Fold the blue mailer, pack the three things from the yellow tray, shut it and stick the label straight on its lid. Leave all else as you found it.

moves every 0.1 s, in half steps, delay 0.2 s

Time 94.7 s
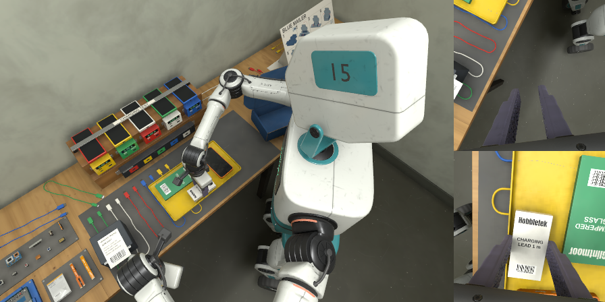C559 R472756360500600500443500582054e505673426 L457712276503599517597501477030e508655212

R528486560500580500500
R528498566500584498500
R528500566500584498500
R528502566500584498500
R528504566500586500500
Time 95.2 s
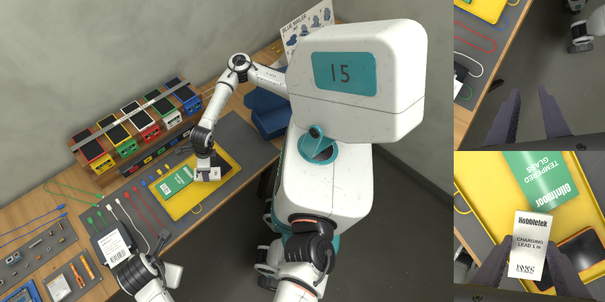C559 R479751376500600500512500599054e514669441 L457712276503599517597501477030e508655212

R528512566502586500500
R528520560502580498500
R516516537500548498500
R505506512500516500500
hold
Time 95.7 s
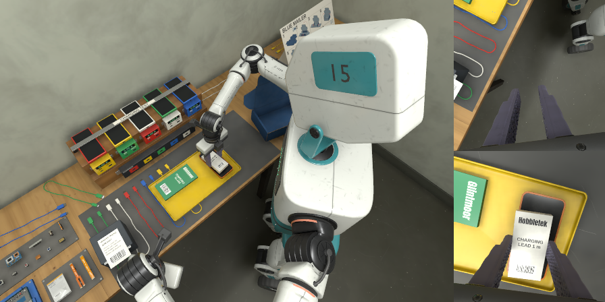C559 R486754392500600500572500569054e526671454 L457712276503599517597501477030e508655212

hold
R500506500
R500512502e498496498
R500514500e498498498
R498512500500500500536
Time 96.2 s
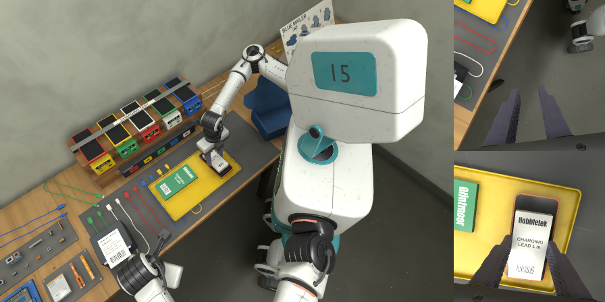C559 R486756392500600500573500568054e525671453 L457712276503599517597501477030e508655212

hold
R500502500
hold
hold
hold
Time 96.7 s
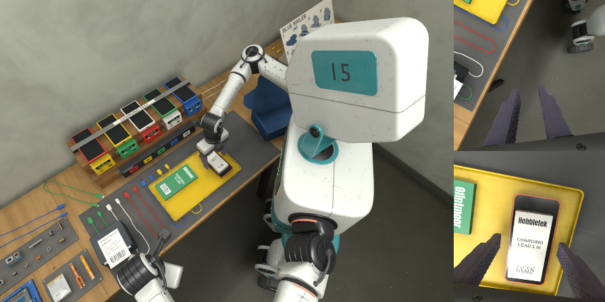C559 R485758392500600500573500568090e525672453 L457712276503599517597501477030e508655212

R500502500
R500518500
R500534500500500500496
R500526500
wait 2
R500500500500500500496
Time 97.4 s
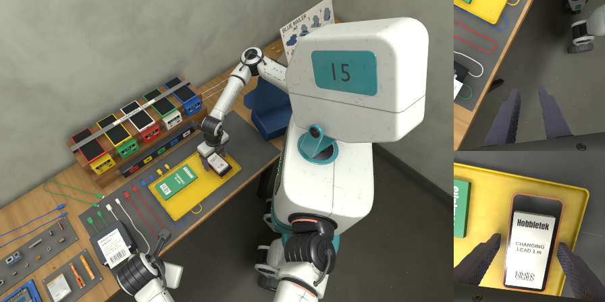C559 R486762392500600500573500568086e525674453 L457712276503599517597501477030e508655212

hold
R500500500500500500496
hold
R500500500500500500496
hold
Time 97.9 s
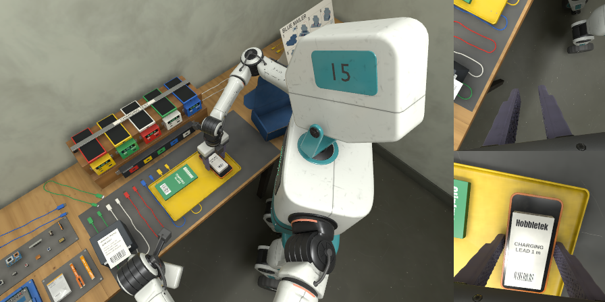C559 R486762392500600500573500568078e525674453 L457712276503599517597501477030e508655212

R500500500500500500496
hold
R500498500
R500492500
R496480498500498500500
R479456489500480500500
R459438476500458500500
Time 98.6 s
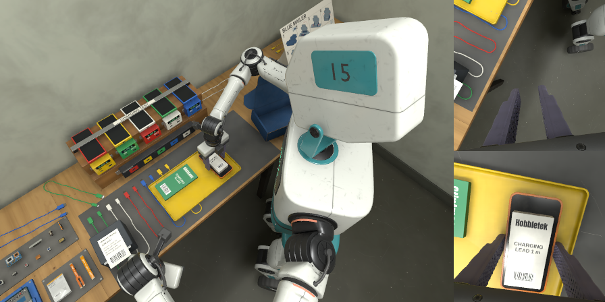C559 R485761392500600500573500569076e525674453 L457712276503599517597501477030e508655212

R438452464500436500500
R425480456500420500500
R419496453500414500500
R417498453498412502500
R417500453498412502500
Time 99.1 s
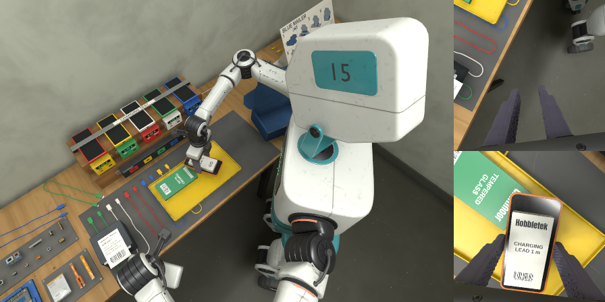C559 R469752382501600500520499598076e513670440 L457712276503599517597501477030e508655212

R417502453500412502500
R415512453500412504500
R421518457498418504500
R452514475500448502500
R484504493500482502500
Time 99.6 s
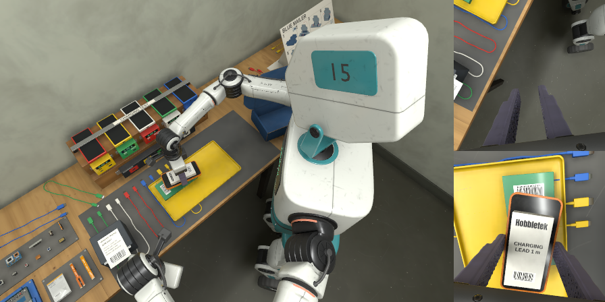C559 R447754369501600500442501582076e502674418 L457712276503599517597501477030e508654212

R498500502
hold
R500502498
R504512494
R506524492
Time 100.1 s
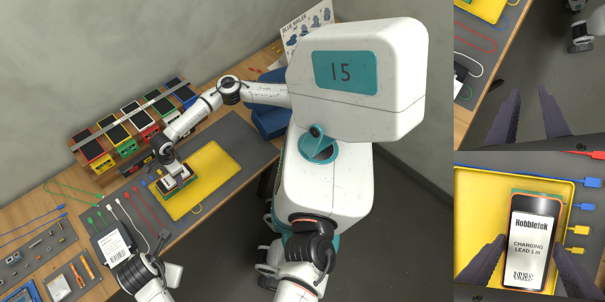C559 R445755368500600500436500577076e502674416 L457712276503599517597501477030e508655212

R504524494
R502518498500500500510
R502508500500500500503
R500502500
R500506500500500500496
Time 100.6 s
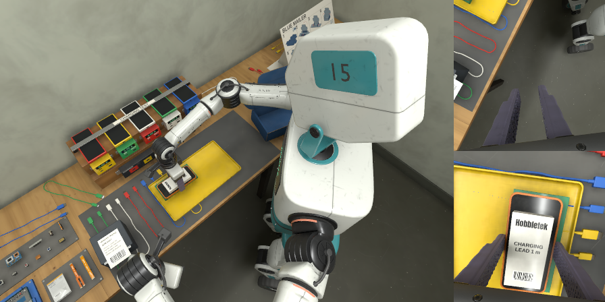C559 R445760367500600500436500577085e502677414 L457712276503599517597501477030e508655212

R502510498
R508508494
R511502487
R509494489
R502488498500500500521
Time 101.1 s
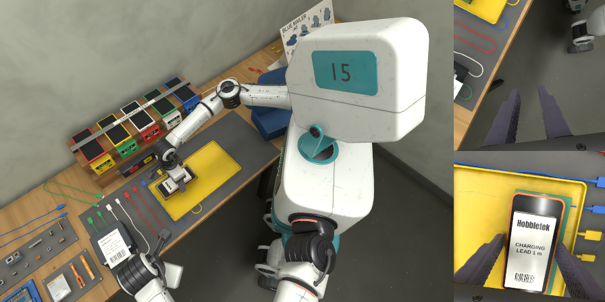C559 R447761365500600500436500577081e502677414 L457712276503599517597501477030e508655212

R500488500
hold
hold
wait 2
R496500504
R492502508
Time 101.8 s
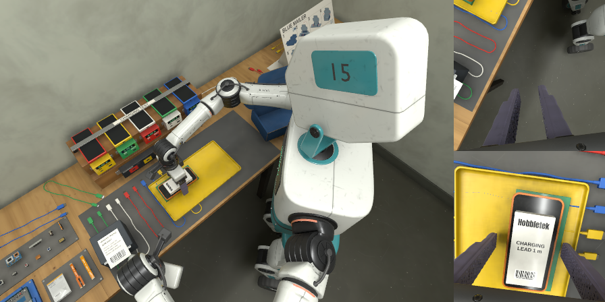C559 R447759365500600500436500577102e502676415 L457712276503599517597501477030e508655212

R494512506
R498522502500500500496
R500518500
hold
hold
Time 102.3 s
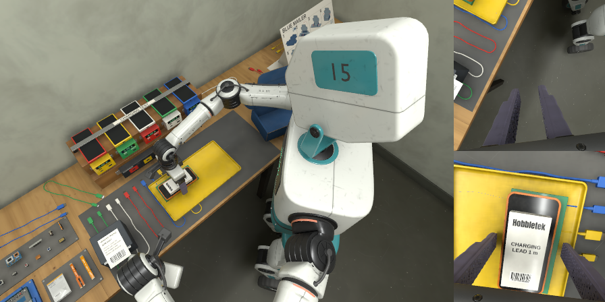C559 R446762366500600500436500577102e502678414 L457712276503599517597501477030e508655212

hold
hold
hold
hold
R500500500500500500496
hold
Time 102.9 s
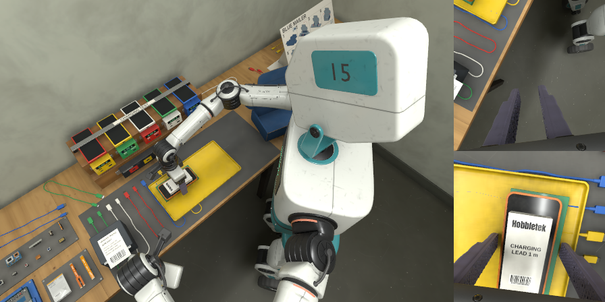C559 R446762366500600500436500577098e502678414 L457712276503599517597501477030e508655212

R500500500500500500496
hold
R500500500500500500496
hold
R500500500500500500496
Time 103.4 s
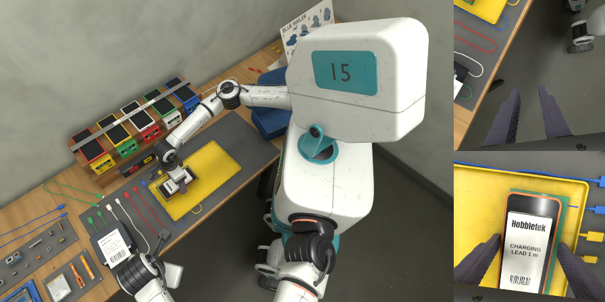C559 R446762366500600500436500577086e502678414 L457712276503599517597501477030e508655212

hold
R500500500500500500496
hold
R500500500500500500496
R500492500
R500480500
R498448500
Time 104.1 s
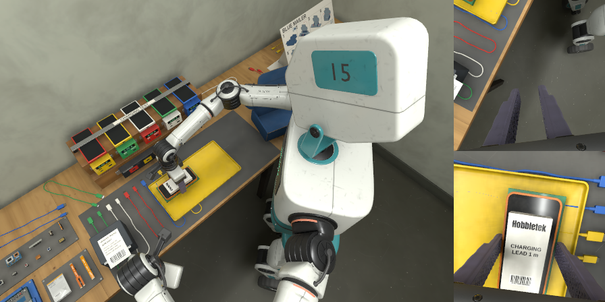C559 R446762366500600500436500577082e502678414 L457712276503599517597501477030e508655212

R502418502500498500500
R510406507500492500500
R523410517500484500500
R538422528502472502500
R550434539502462504500e526456563
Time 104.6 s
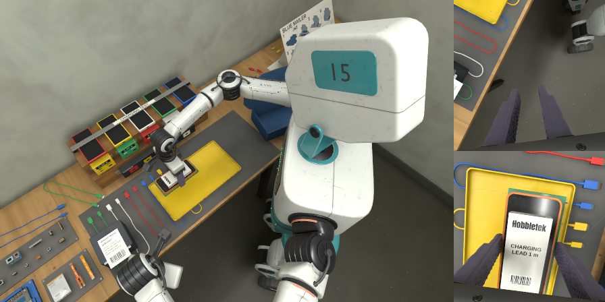C559 R448742368499600500432499573082e503667420 L457712276503599517597501477030e508655212

R561446547502454502500e538462574
R565454548502450502500
R567462550504448504500
R565468548504452504500
R542482532502470502500
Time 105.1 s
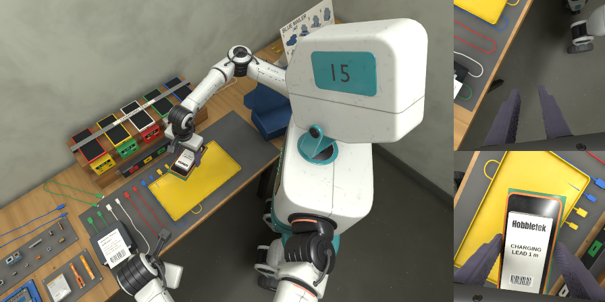C559 R464728380494600501408494538082e513658440 L457712276503599517597501477030e508655212

hold
R500500500502498498500
hold
B499500499
B496500492
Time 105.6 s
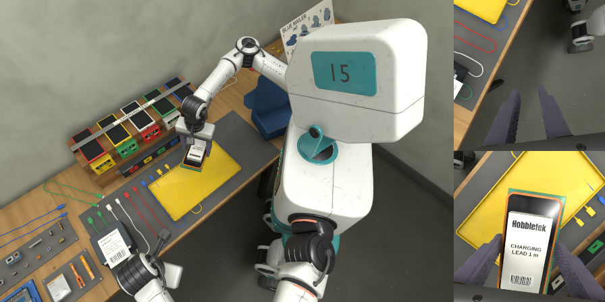C559 R469726384493600502403493525082e517657445 L457712276503599517597501477030e508655212

B489500480
B480501465
L502498502 B472501452
R504498502 L502498502 B466502441
R502498502 B462502434
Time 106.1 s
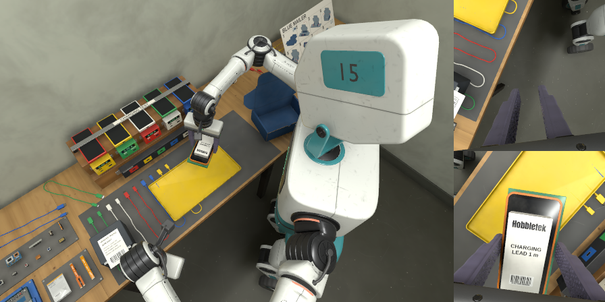C559 R482726392493600503406493534082e536657447 L460712286505599516595501468030e504655217

B460502429
B460503427
L500500500 B460503429
L500500500 B463503434
B467502442
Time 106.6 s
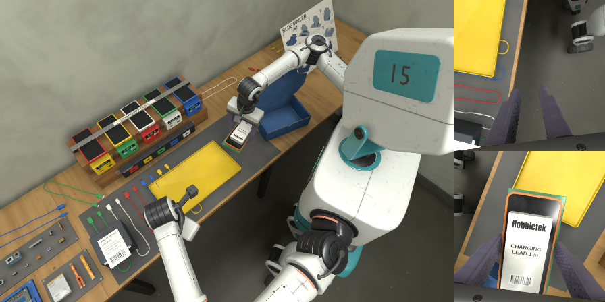C559 R521726407494600504419493558082e588657446 L471712310509599514583501444030e496655232

B473501452
B481500465
L498502498 B489500479
R496500498 B497500491
L498502498 B504500488
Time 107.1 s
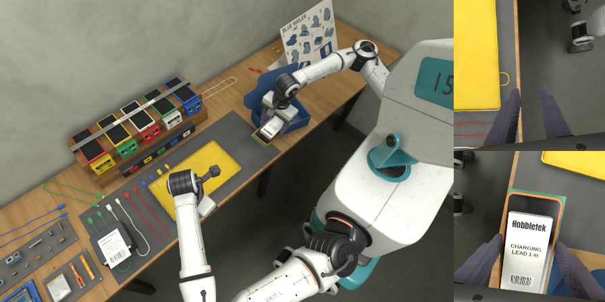C559 R547726410494600505429492570082e618657438 L482712323511599513573501431030e493655242

B509500474
B514500456
R502498504 L502498504 B518499443
R502498504 L500500504 B520499436
B521499434
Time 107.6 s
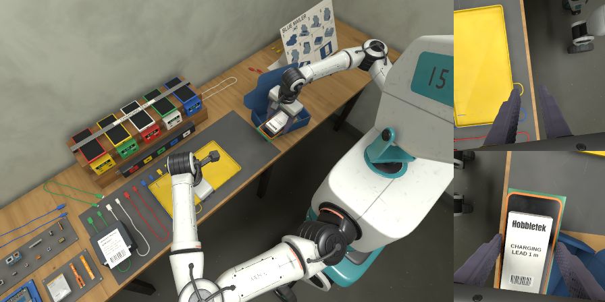C559 R555726421496600506438492578082e629657440 L480712342512599512564501423030e481655261

B520499437
B517499445
R500498498 B513499457
L500498496 B508499473
B503500489
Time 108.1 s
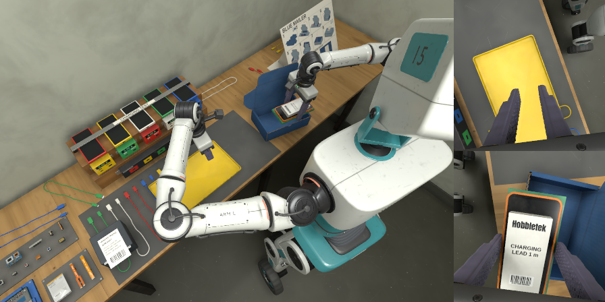C559 R573726439497600506456493590082e650657441 L483712378515599508545501411030e466655298

R498498496 L498500496
L498500496
R498498500
hold
hold
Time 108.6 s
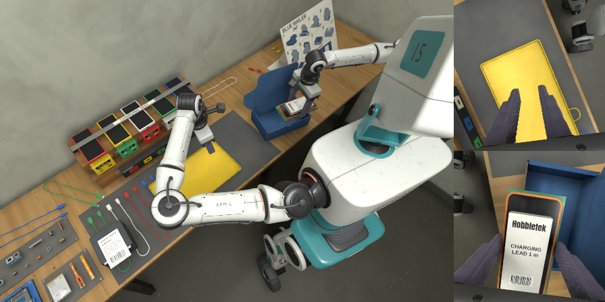C559 R575726439497600507458493590082e651657441 L483712380515599508544501410030e466655301

hold
R473512524 L525504549
R449532547 L550510597500502500500
R451556549 L559514619500504500500
R466570536500502500500 L559514619502506498497
